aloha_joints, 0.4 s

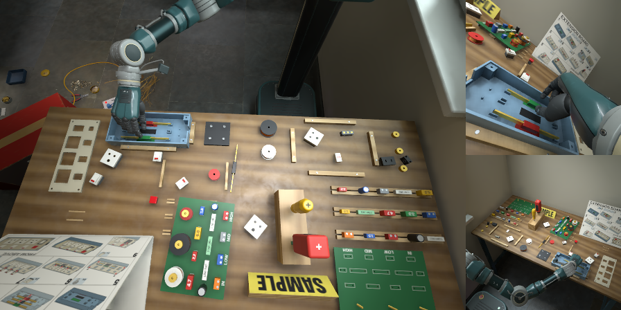R joints 8 60 18 65 84 -51 -40, 530 -635 48, 33 -1 -94, 94 -2 33, 8, tips 15 30 125, 15 64 126, 6 43 74, -10 41 66, -21 39 59. Torso joints 645. Base. Camera 809 -330 667, -33 -1 -95, -6 100 1
[0.137, 1.052, 0.316, 1.128, 1.461, -0.886, -0.690, 0.09, 0.015, 0.030, 0.125, 0.015, 0.064, 0.126, 0.006, 0.043, 0.074, -0.010, 0.041, 0.066, -0.021, 0.039, 0.059, 0.645, 0.000, 0.000, 0.000]

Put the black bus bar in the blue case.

[0.248, 1.092, 0.205, 1.194, 1.502, -1.041, -0.790, 0.00, 0.015, 0.036, 0.125, 0.016, 0.058, 0.126, 0.006, 0.043, 0.075, -0.010, 0.041, 0.067, -0.021, 0.038, 0.059, 0.645, 0.000, 0.000, 0.000]
